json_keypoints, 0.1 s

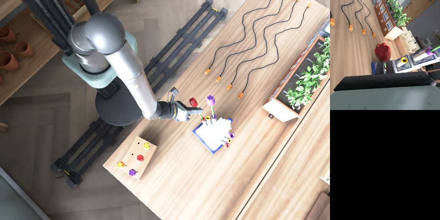R 582 106 151, 63 66 -42, 69 -22 69, 5. Base. Camera 632 -172 1038, -18 20 -96, 77 64 -1
{"arm": {"points": [506.3, 27.4, 200.6, 573.2, 108.9, 142.1, 590.1, 103.6, 159.3]}, "base": [0.0, 0.0, 0.000]}

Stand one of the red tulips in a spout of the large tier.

{"arm": {"points": [506.1, 27.3, 200.7, 566.5, 110.9, 135.6, 596.5, 101.4, 165.9]}, "base": [0.0, 0.2, 0.000]}
